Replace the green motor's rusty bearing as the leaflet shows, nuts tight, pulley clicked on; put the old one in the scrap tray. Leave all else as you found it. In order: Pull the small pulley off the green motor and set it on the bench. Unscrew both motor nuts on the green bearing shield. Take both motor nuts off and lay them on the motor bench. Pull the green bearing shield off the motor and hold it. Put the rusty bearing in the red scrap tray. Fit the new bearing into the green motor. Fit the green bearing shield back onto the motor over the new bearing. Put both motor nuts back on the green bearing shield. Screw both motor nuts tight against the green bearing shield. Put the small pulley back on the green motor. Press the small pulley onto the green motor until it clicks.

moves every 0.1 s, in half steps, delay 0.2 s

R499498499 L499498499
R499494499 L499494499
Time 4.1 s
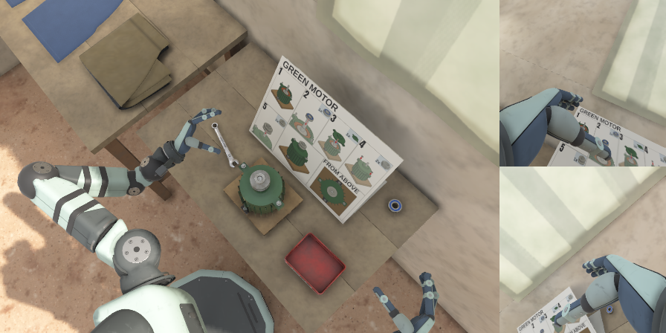C570 R564694255475497597597505525081t513490603i518589604m503590605r489590602e528684138 L467720351600497496498543410081t513510603i518411604m503411605r489410602e365705314

R499486499e500488500 L499486499e501488501
R497474497e500474500 L497474497e501474501
R497460497e500462500 L497460497e500464500
R497450497e500456500 L499450499e499456499
R499444499e499452501 L499444499e497452497
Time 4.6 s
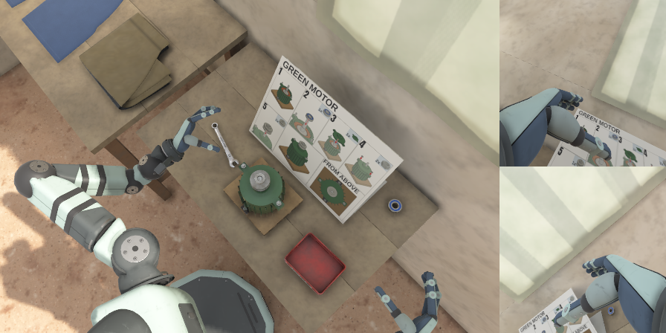C570 R564690255475497597597505525081t513490603i518589604m503590605r489590602e527681138 L467716351600497496498543410081t513510603i518411604m503411605r489410602e365702313

R499450499e499454501 L499450499e499454499
R499458499e500458500 L499456499e500458500
R500460497e500460500 L500460497e501460501
R500460497e500460500 L500460497e501462501
R497460497e500460500 L499460499e501462501
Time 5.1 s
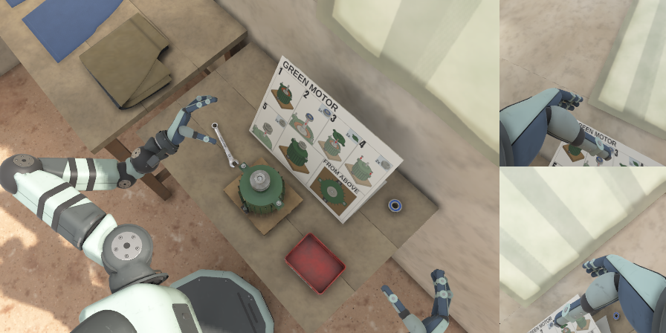C570 R564677255475497597597505525081t513490603i518589604m503590605r489590602e527670138 L467703351600497496498543410081t513510603i518411604m503411605r489410602e364690312

R497458497e500458500 L497458497e500460500
R499458499e501460501 L497458497e501460501
R499458499e501460501 L499458499e501460501
R499460499e501460501 L499458499e501460501
R497458497e500460500 L499458499e501460501
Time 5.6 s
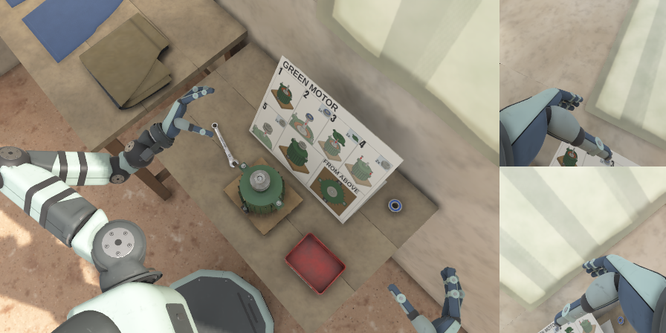C570 R564666255475497597597505525081t513490603i518589604m503590605r489590602e527659138 L467692351600497496498543410081t513510603i518411604m503411605r489410602e364679312

R497460497e500460500 L499460499e501462501
R497462497e501460501 L499462499e501464504
R499470499e504464502 L497470497e505466509
R499482499e504476502 L497482497e504476507
hold
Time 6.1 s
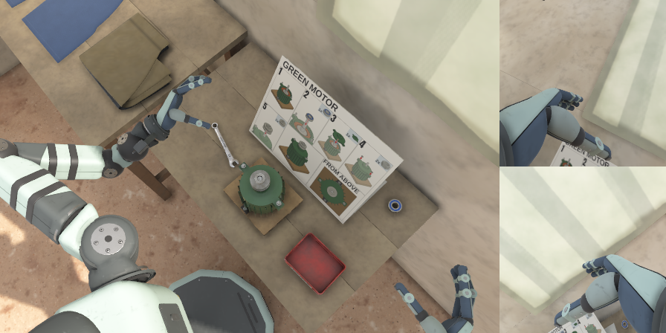C570 R564656255475497597597505525081t513490603i518589604m503590605r489590602e527648138 L467682351600497496498543410081t513510603i518411604m503411605r489410602e364669313

hold
L500496497
hold
hold
B499503503
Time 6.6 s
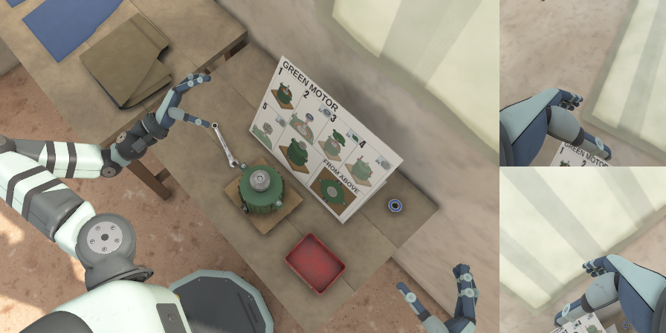C570 R564655255475497597597505525081t513490603i518589604m503590605r489590602e528645138 L467681351600497496498543410081t513510603i518411604m503411605r489410602e365666314

B497512512
B494525525
B490538537
B487548547
B485553552
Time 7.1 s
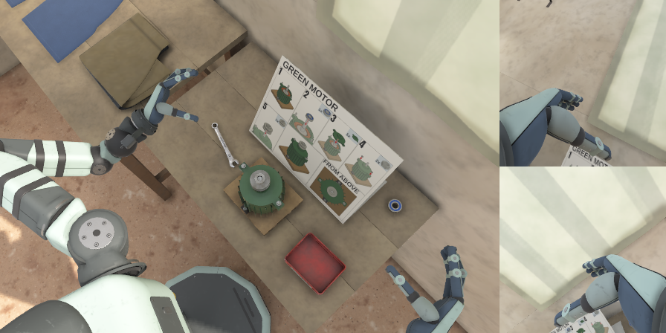C570 R559655265470496595595506530081t513490603i518589604m503590605r489590602e527645145 L457680356600497501502544410081t513510603i518411604m503411605r489410602e358666315

R494496500 B485553552
B486550549
B488542542
L506496492 B492530531
B496517517
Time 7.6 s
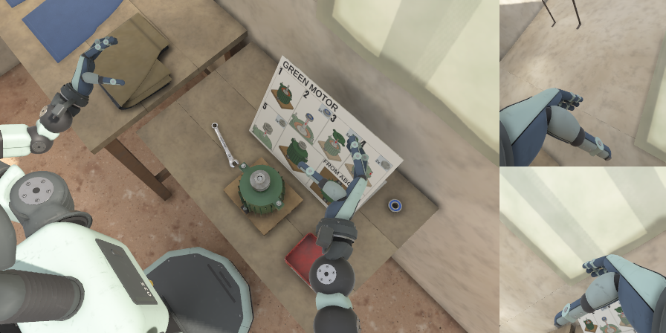C570 R525654310453497588588505547081t513490603i518589604m503590605r489590602e519645183 L408681380598497520519543412081t513510603i518411604m503411605r489410602e322665319

hold
hold
hold
hold
hold
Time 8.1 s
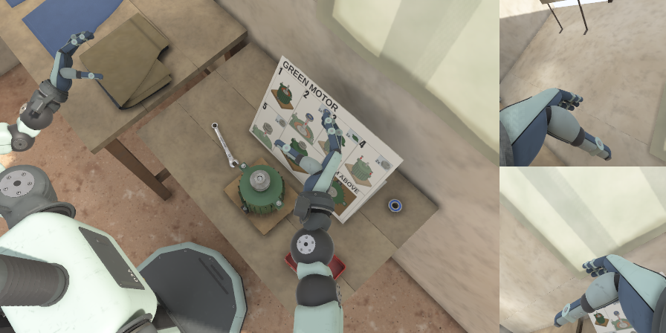C570 R519655317450497586586505551081t513490603i518589604m503590605r489590602e515645195 L399680383597497524523543413081t513510603i518411604m503411605r489410602e310666320

hold
hold
hold
hold
hold
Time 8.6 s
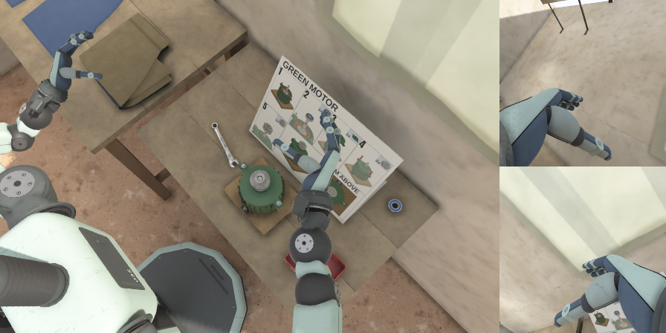C570 R518654318449497586586505551081t513490603i518589604m503590605r489590602e515645195 L398681384597497524523543413081t513510603i518411604m503411605r489410602e310666320

Li501500500r500507501
Lm501500500r500532497
Li502500500m502500500r501553476
Lr502546460
Lr501523459
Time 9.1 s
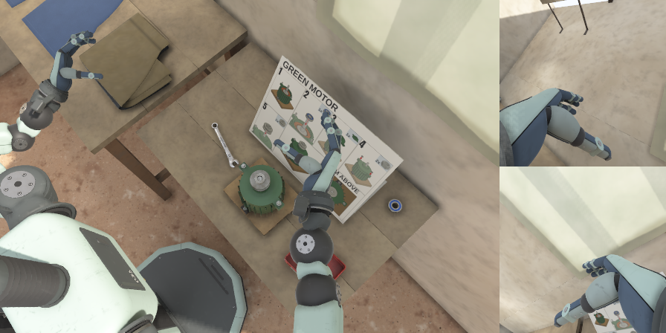C570 R518654318449497586586505551081t513490603i518589604m503590605r489590602e515645195 L398681383597497524523543413081t513510603i519411604m504411605r490432602e310666320

hold
Lr501499491
Lr501499497
Rm500499500
Ri498500500m500487500r500493501 Lr500500499
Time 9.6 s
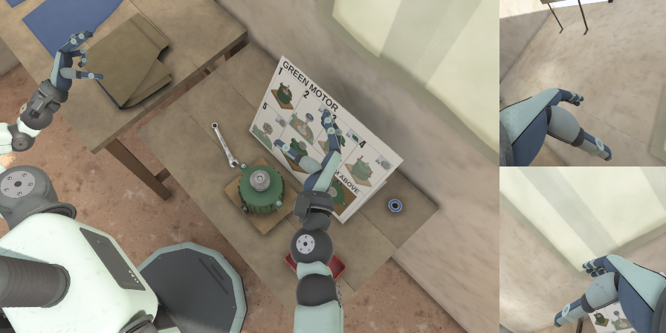C570 R518654318449497586586505551081t513490603i518589604m503590605r489590602e515645195 L398681383597497524523543413081t513511603i520411604m505411605r492466557e310666320

Ri497500500m500460488r500468497
Ri496500500m501454471r501447475
Ri497500500m502465461r502455458
Rm502485469r501477462
Rr501495479
hold
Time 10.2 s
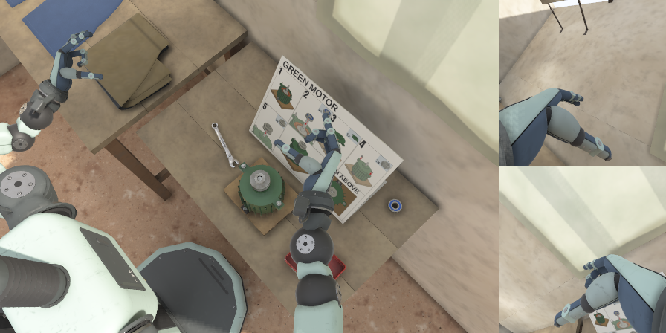C570 R518654318449497586586505551065t513490603i514589604m504545586r491545589e515645195 L398681383597497524523543413081t513511603i520411604m505411605r492466556e310666320

Rr501500495
R500514492499492490500t500503501i500497501r500501496 L521506496498504504500t500497501i500506501m500503500
R503540483496478470500t500507501i500494501 L558520494497510514500t500493501i500508501m500507500
R509560475497468456500t500509499i499491498 L591532494497514520500t500490501m500510500
R511564473497464453500t500510494i500490493 L601536492495514521500t500494500i500505500m500505500
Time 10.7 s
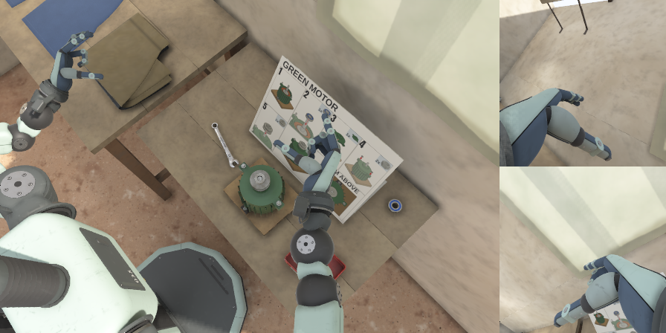C570 R518655317447499585585503553060t513490603i513588604m505537563r492533556e515646195 L399681383597498523521543412081t513510603i520413605m505411605r492466556e311666321

R509566472495462452500t500510489i500490489 L601536490494516522500t500496500i500505500m500505500
R505564473495462452500t500510488i500491489 L595536487495516524500t500496500i500502500
R502564473495462452500t500510491i500491493 L592536481497518525500t500482501i500508501m500510500r500500498
R502562473495464452500t501510496i501491497 L590538472495520527500t500498500i500501500m500502500r500501500
R503564475495464452500t501511498i501490499 L589538462494520528500r500501500
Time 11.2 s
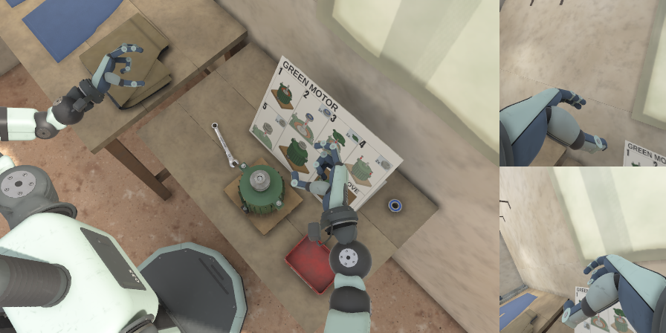C570 R520673311429528564559475577035t513506595i513571594m505537562r491534555e518651196 L425691381598518509501541409066t513500604i520423605m505421605r492466556e319671338

R503564475495464452500t501510500i501495500 L585538452494520531500r500500501
R502564473495462452500t500502500i500495500 L580538445492522532500
R501562475494464453500 L573538441492522532500
R499564473495464452500t500498500i500497500 L572540434494524534500
R499564473495464452500t500502500 L568540429494526534500
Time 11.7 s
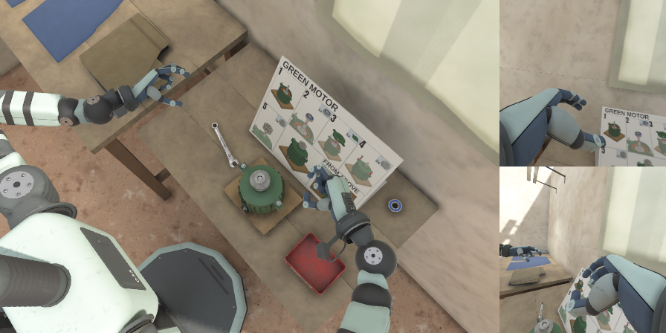C570 R521690304431559541521461590016t514520591i514560591m505537562r491534555e519650204 L447701373591540492477534409061t513497605i520424605m505424605r492467556e330677351

R501566475495464452500t500503500 L565540427494524534500
R501566475495464452500t500501499i500498499 L562540426494524534500e609506548
R499566473494462450500t500505498i501494498m500500498r500500498 L564542428494522534500
R496566473494464450500t500501500i500499500m499500500r500500501 L562546429494520531500
R496564473495464452500t500503499i500498499m500500499r501500500 L558548436495516524500
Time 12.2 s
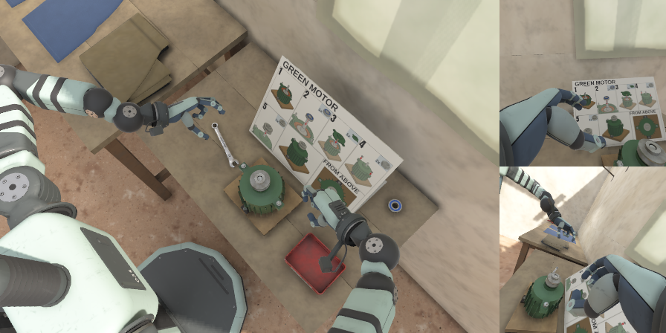C570 R522711296457589516469468590014t514521591i514557591m505537562r491534555e518644215 L467714353569565469448515416062t513498604i520424605m505423605r492466556e353679364

R498566472495464452500t500499501i499503501m500500501r500500501 L551554443498512516500
R498552477497472462500 L545558452500506508500
R497524489498486480500 L542564457e570544492
L532550470e545542493
L515524483500500500500
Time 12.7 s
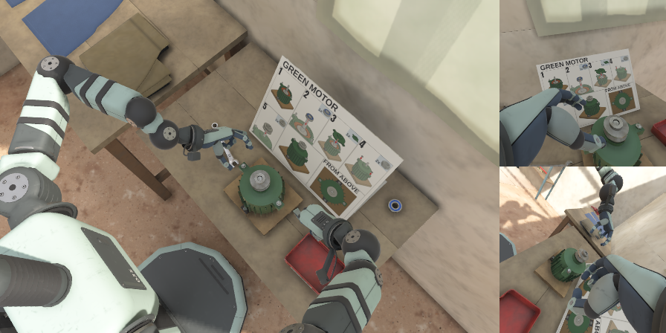C570 R523728289494600504434493575011t514523590i514556591m505537562r492534555e512635230 L482728337551575458436501423062t513498604i520424605m505423605r492466556e381681369

R497498497
hold
L497498500
hold
hold
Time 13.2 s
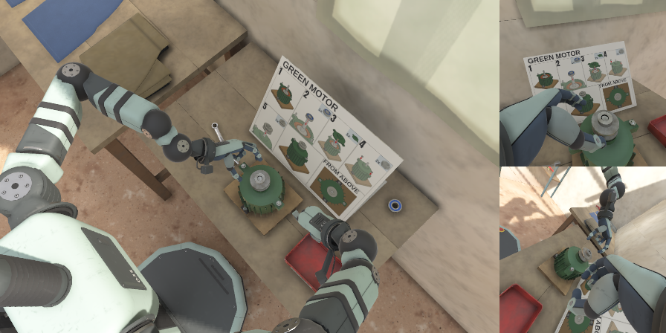C570 R523729289496600504433495574012t514522591i514556591m505537562r492534555e511635230 L487735333550576458436500423062t513498604i520424605m505423605r492466556e387687368

R499500499
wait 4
R496498498 L499498499
L497496497
hold
hold
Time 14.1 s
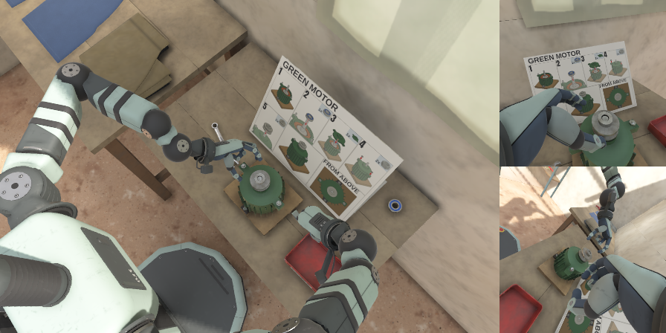C570 R523729289496600504433495574012t514522591i514556591m505537562r492534555e511635230 L487735333551575458436500423062t513498604i520424605m505423605r492466556e387687368

hold
L512516489
L523532481
L526536481
L520528483
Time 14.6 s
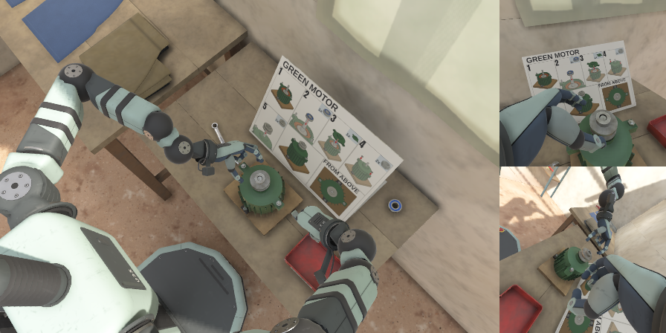C570 R522729289496600504433495574012t514522591i514556591m505537562r492534555e511635230 L488737331551575458436500423062t513498604i520424605m505423605r492466556e388687368

L514520486
R496498498 L510516488
L503510492
L500502497
hold
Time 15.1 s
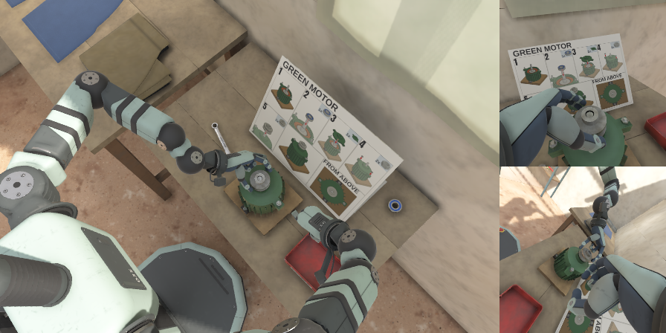C570 R522729289496600504433495574012t514522591i514556591m505537562r492534555e511634230 L493743328550576458436500423062t513498604i520424605m505423605r492466556e394692366

Lt500498500i500501500m500502500
Lt500495500i500505500m500505500
Lt500495500
Lt500495500i500505500m500505500
Lt500495500i500505500m500505500
Lt500501500i500505500m500505500
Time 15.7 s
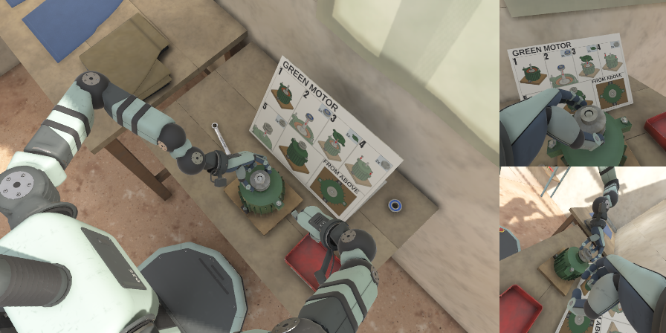C570 R522729289496600504433495574012t514522591i514556591m505537562r492534555e511634230 L494744328550576458436500423053t513494604i520428605m505428605r492466556e395692366

Lt500501500i501500500m500505500
Li500499500m500505500
Lm500505500
Lm500505500
Lt500490500i500505500m500504499r500500499
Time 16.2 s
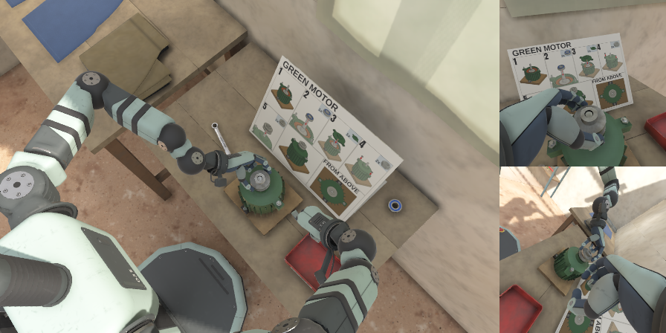C570 R522729289496600504433495574012t514522591i514556591m505537562r492534555e511634230 L494744328551576458436500423050t513494604i520429605m505435606r492466556e395692366

Lt502472496i499514499m500512496r500500498
Lt503457487i498521496m499520492r500500497
Lt504455484i498522495m499523490
Lt504454482i498524494m499526489r500500498
Lr500500498
Lr500500498
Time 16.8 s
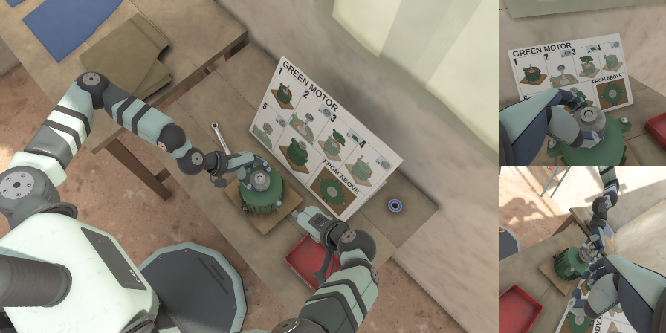C570 R522729289496600504433495574012t514522591i514556591m505537562r492534555e511634230 L494744327551576459436501423044t513490605i520432605m505435605r492466553e395693366

Lr500500498
hold
L497498500r500500498
L496492501
L496480501
L496458501t505455483r500499498
L493434504e503466503
L480438514499494501500i498524494m500523491e493466510
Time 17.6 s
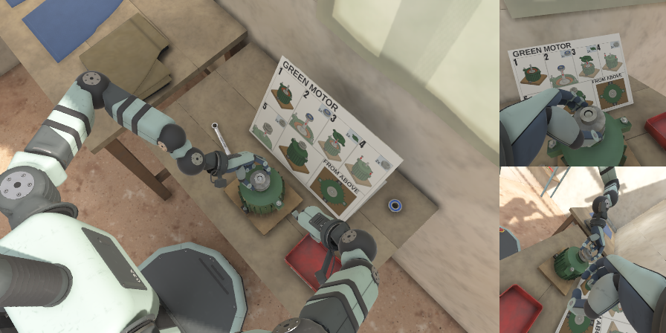C570 R523729289496600504433495574012t514522591i514556591m505537562r492534555e511635230 L494743327550576459436501423044t512490604i520432605m504434606r492466549e395692366

L463452525499488501500t504459486i498523495m500521492r500499499
L441472540500480500500t505457484m500522491
L420492552500472500500t505456483i497525494m499523491r500499500
L411502557500470500500
L410502559500470500500e416496502
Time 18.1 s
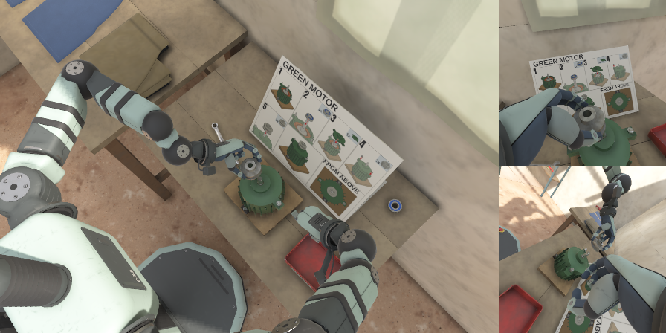C570 R522729289496600504433495574012t514522591i514556591m505537562r492534555e511634230 L486730333554575463443500418042t512490604i521432605m506437605r492465547e390684368

L410502559500470500500e417498497
L412504556501468501500e424494493
L412506556500468503500e420494485
L415512553499470501500e411500480
L420534552500474500500e399508467
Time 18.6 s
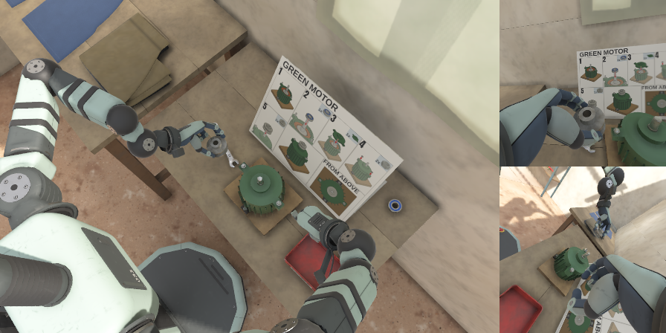C570 R522729289496600504433495574012t514522591i514556591m505537562r492534555e511635230 L463731349563575479469500405042t513489604i519432605m504437605r492464547e368682368

L430548545500478500500
L445556536500484500500
L463562525501488499500
L474570519501492499500
L481584515
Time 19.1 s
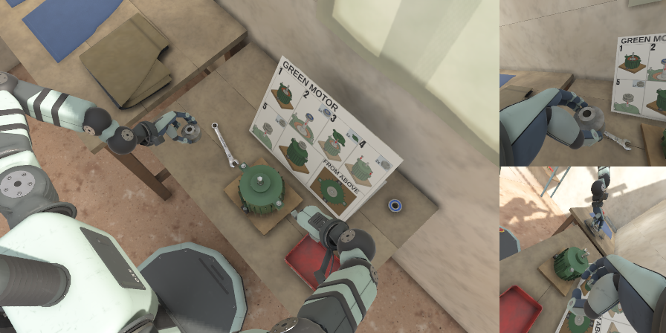C570 R522729289496600504433495574012t514522591i514556591m505537562r492534555e511635230 L443741362565576493490499401042t513489604i519432605m504437605r492464547e344683360

L486596511
L484602510
L486588505
L493550501
hold
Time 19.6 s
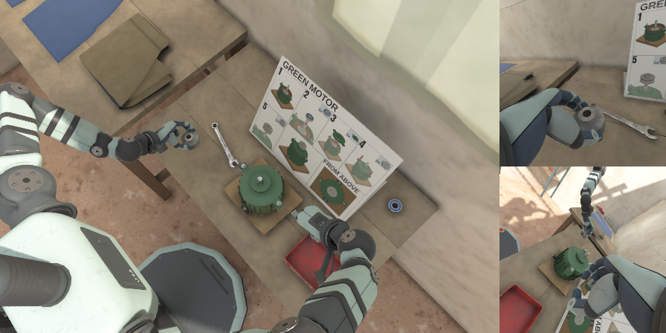C570 R522729289496600504433495574012t514522591i514556591m505537562r492534555e511635231 L438765367565576495492500400042t513489604i519432605m504437605r492464547e347693360

L500496497500498500500
hold
Lt503456483
hold
hold
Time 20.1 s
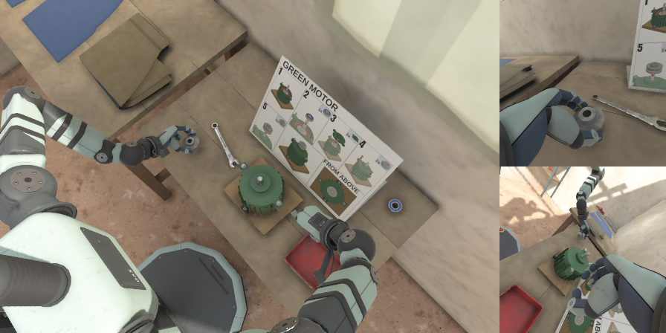C570 R522729289496600504433495574012t514522591i514556591m505537562r492534555e511635231 L437772367565576495493500400042t513489604i519432605m504437605r492464547e350696360

hold
hold
L500498497
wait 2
L499520496e507520496
L500540494
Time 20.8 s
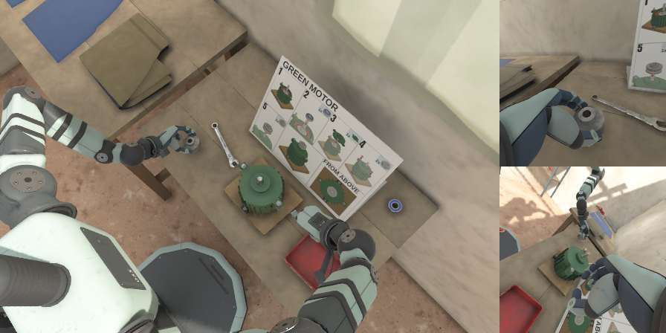C570 R522729289496600504433495574012t514522591i514556591m505537562r492534555e511635231 L437771367565576495493500400042t512489604i519432605m504437605r492464547e350696360

L499540496
L499526499t502465490i499519496m500517494
Lt500488499i500507500m500506499
L499502496t500501500i500499500m500500501
Lm500499500
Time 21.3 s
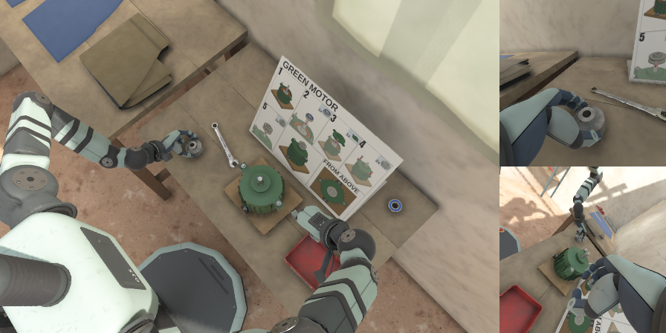C570 R522729289496600504433495574012t514522591i514556591m505537562r492534555e511635231 L437779367565575495493500400043t512489604i520432605m504437605r492464547e353702359

Lt501500500i500499500
Lm500499499
L499498499t501501500i500498500m500497500
Lt501505500i500494500m500493500r500501502
Lt501508499i500490499m501489499r500501504
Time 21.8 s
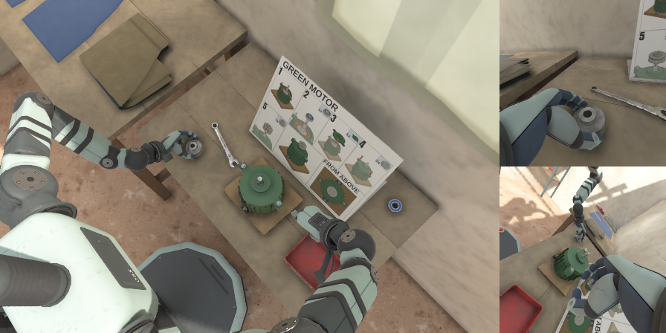C570 R522729289496600504433495574012t514522591i514556591m505537562r492534555e511635231 L437779367565576495493500400048t512493604i520429606m504435605r492464547e353702359

Lt500506500i500491500m501487499r500501504
Lt500503500i500496500m501493500r500501505
Lt500500501m501499500r500501504
L497496497t500499500i500502500r500501504
L490476498i500503500m500502500
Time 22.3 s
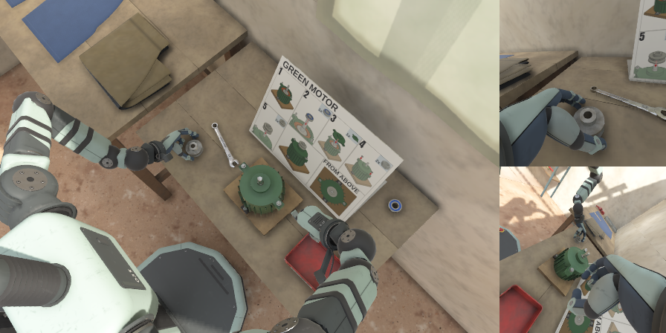C570 R522729289496600504433495574012t514522591i514556591m505537562r492534555e511635231 L437779367565576495493500400067t512500604i520419606m505421605r492466553e353702359

L480454500t500499500i500503500
L476444501
L477446499
L487466498i500501500
L496486498
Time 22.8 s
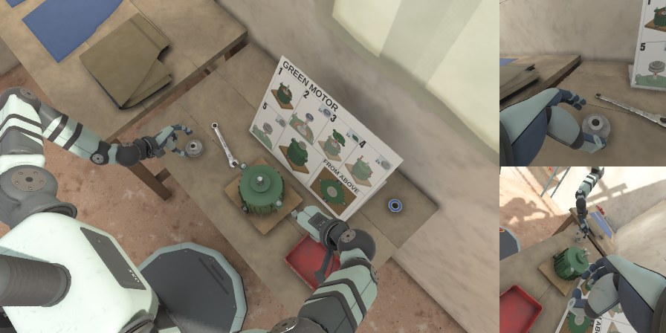C570 R522729289496600504433495574012t514522591i514556591m505537562r492534555e511635231 L433770367565576496493500400063t513498605i520423606m505423605r492467556e347696359

hold
hold
hold
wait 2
Li500499500m500501500
Lt500503500i498496500m499510499
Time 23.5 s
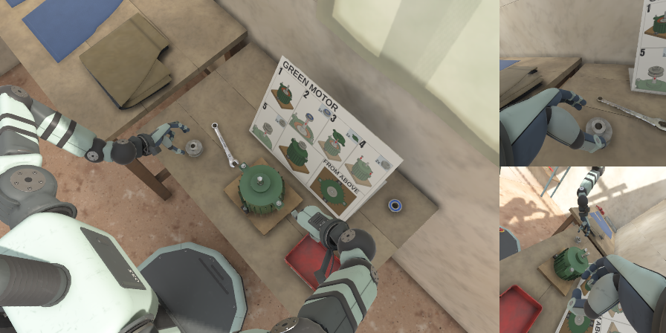C570 R522729289496600504433495574012t514522591i514556591m505537562r492534555e511635231 L432767367565576495493500400062t513498605i520423606m505423605r492467556e345693358

Lt500507500i496492500m499526487
Lt500510499i494490499m500536468
Lt500509498i495493498m501528464
hold
hold
Lt500501500m500501495
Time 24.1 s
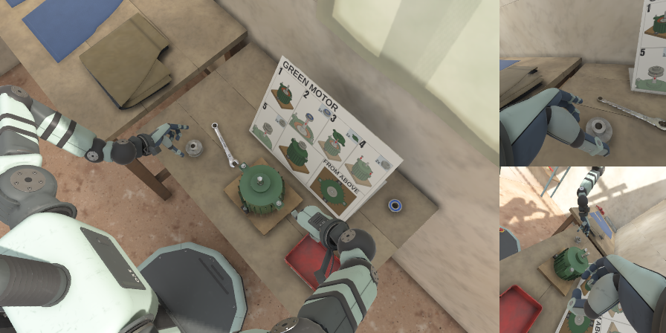C570 R522729289496600504433495574012t514522591i514556591m505537562r492534555e511635231 L432767367565576495493500400059t512508604i514413605m505460576r492467556e345693358

Lm500500496
hold
hold
R478516529500498500500 L507484496510524502500t500493501i499501500
R459536561 L514468495520546503500t500491499i499505499
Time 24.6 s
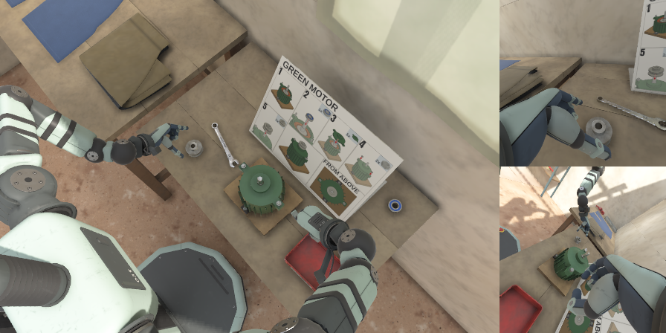C570 R522729289496600504433495574012t514522591i514556591m505537562r492534555e511635231 L432767367565576495493500400059t512510603i513415605m505463563r492467556e345693358

R449544577500498500500 L518462496521556505500t500489495i500507495
R449544577 L520462495521556505500t500489489i500509490
R449544574501498499500 L519462493522558506500t500489488i500509487
R453546567 L519460491524558505500t501489492i501509491
R469548543 L519460491524558505500t501489496i501509495
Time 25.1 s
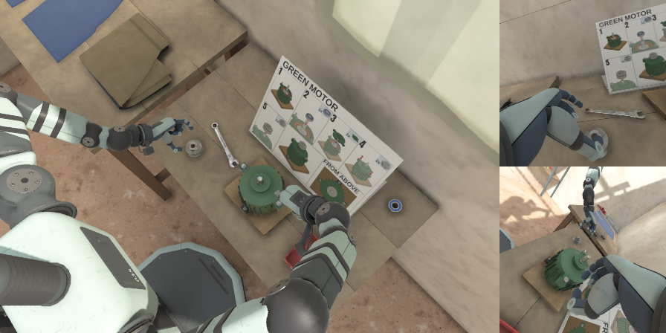C570 R513737304496600503432495573012t514522591i514556591m505537562r492534555e511641243 L436761366558579484458513410040t513497599i513425601m505463563r492467556e340686357

R487548518 L519462491522556506500t501490498i501509498
R497530503 L521462491522556506500t500495499i500505499
L523462489521556505500i501505500
L524464488521558505500t500501500i501505500
R499498496 L526466486522558506500t500501500
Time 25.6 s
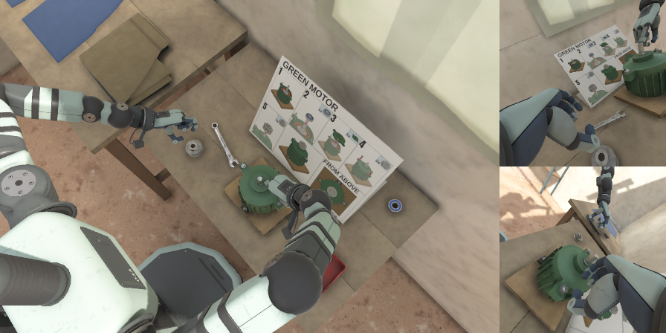C570 R506749314497600503432495573012t514522591i514556591m505537562r492534555e510650253 L441750364540588474416525453018t514482590i514439591m505463563r492467556e338681357

L531468484522556506500t501498500i500502500
L536470482522556506500t501496500e557506528
L542474477522556506500t500499500i500502500e569504531
L547480469522556506500t500494498i501507498m500500498r500499498
L560486462522554506500t500498500i500500501m499500500r500499500
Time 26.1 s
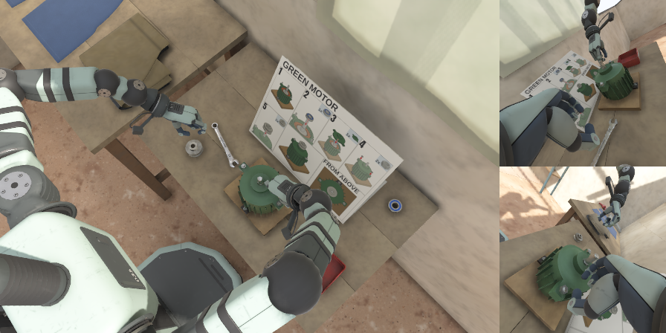C570 R506749314497600504432495573012t514522591i514556591m505537562r492534555e510650253 L449742360522595477403524507014t514480590i514443591m505463563r492467556e348681362

L572494454520552506500m500500501
L582504447518548505500i499496501m500500501r500500501
L586510443518544505500
L588514441518540505500e637498496
L580520445515536505500
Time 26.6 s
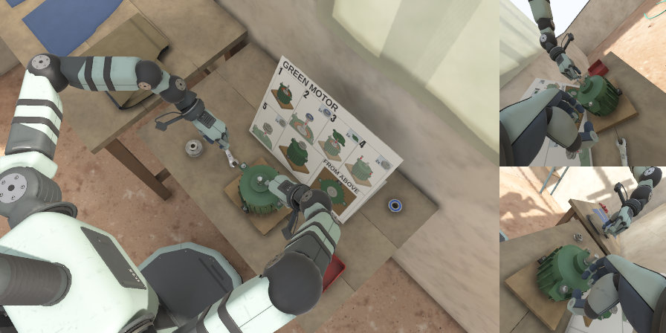C570 R506749314497600503432495573012t514522591i514556591m505537562r492534555e510650253 L465740351509599486415515551011t514478590i514444592m505463563r492466555e374679369

L553532463510524502500
L526540481506512500500
L504530493
hold
L499500499
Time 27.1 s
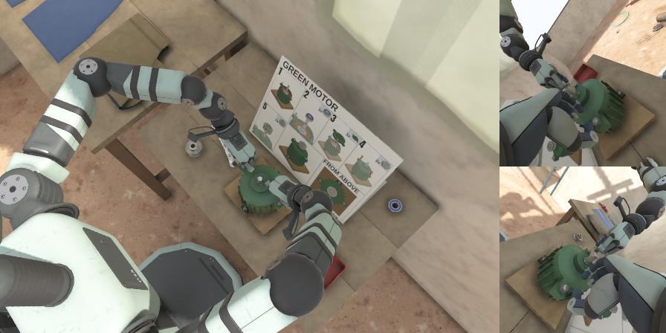C570 R507749314497600504432495573012t514522591i514556591m505537562r492534555e510650253 L482749340503600496432505573012t514478590i514443592m505463563r492466555e401679366

hold
hold
L499498499500502500500
hold
hold
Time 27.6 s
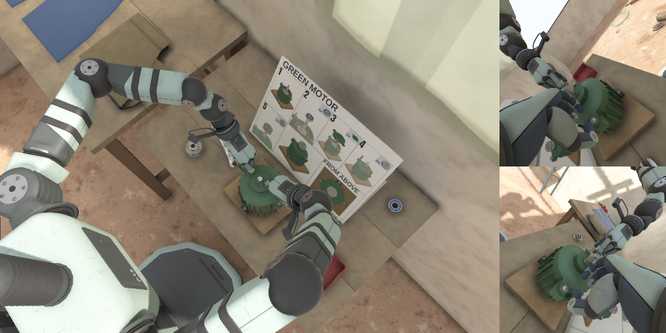C570 R506749314497600504432495573012t514522591i514556591m505537562r492534555e510650253 L482749340503600496432505573012t514478590i514443592m505463563r492466555e401680366

hold
R499508490t500501500i500499500 L500502497t500499500i500501500
R499518482501502501500 L501506499
R499518484 L500508497
R499512493500502500500 L500508497500502500500
R499510499500504500500 L497508497
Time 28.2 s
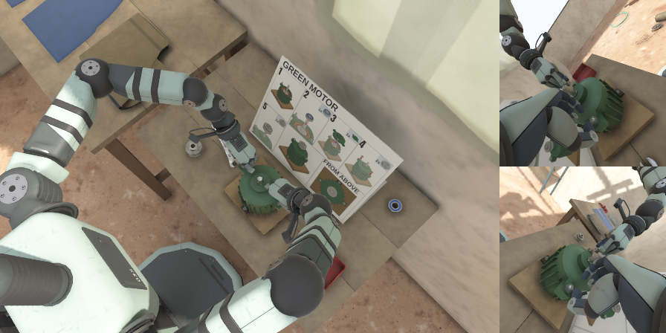C570 R506751312496600504432494573011t514523591i514556591m505537562r492534555e510651252 L482750341503600496432505573011t514477590i514444592m505463563r492466555e402680366

R499510499 L497508500500504500500
R499508499500502500500 L497508500
R499508499500502500500t500501500i500498500 L499510499t500499500i500502500
R499510499500504500500t501504500i501495500 L497512497501502499500t500496500i500505500
R499510499t501504500 L497510497i501505500
